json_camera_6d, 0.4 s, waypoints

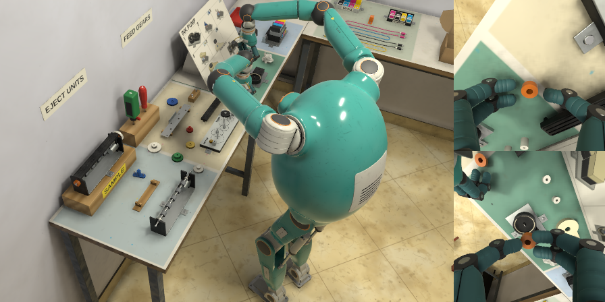R 98 -418 2023, 5 60 79, -60 -61 51, 13, tips 0 -18 131, 12 11 130, -12 12 130. L 56 -230 2025, -6 62 79, -93 25 -27, 34, tips 0 26 129, 12 -25 131, -12 -25 131. Base. Camera 2149, 5 -69 -72
{"right": {"position": [0.098, -0.418, 2.023], "rotation": [-0.795, 0.507, -0.332, -0.604, -0.614, 0.508], "gripper": 0.013, "thumb": [0.000, -0.018, 0.131], "index": [0.012, 0.011, 0.130], "middle": [-0.012, 0.012, 0.130]}, "left": {"position": [0.056, -0.230, 2.025], "rotation": [0.366, 0.746, -0.555, -0.928, 0.252, -0.274], "gripper": 0.034, "thumb": [0.000, 0.026, 0.129], "index": [0.012, -0.025, 0.131], "middle": [-0.012, -0.025, 0.131]}, "base": [0.000, 0.000, 0.000]}

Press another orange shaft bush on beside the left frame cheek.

{"right": {"position": [0.098, -0.418, 2.023], "rotation": [-0.795, 0.507, -0.332, -0.604, -0.614, 0.508], "gripper": 0.000, "thumb": [0.000, -0.010, 0.126], "index": [0.012, 0.008, 0.129], "middle": [-0.012, 0.007, 0.127]}, "left": {"position": [0.055, -0.229, 2.025], "rotation": [0.366, 0.747, -0.555, -0.928, 0.251, -0.274], "gripper": 0.024, "thumb": [0.000, 0.020, 0.129], "index": [0.012, -0.020, 0.131], "middle": [-0.012, -0.020, 0.131]}, "base": [0.000, 0.000, 0.000]}
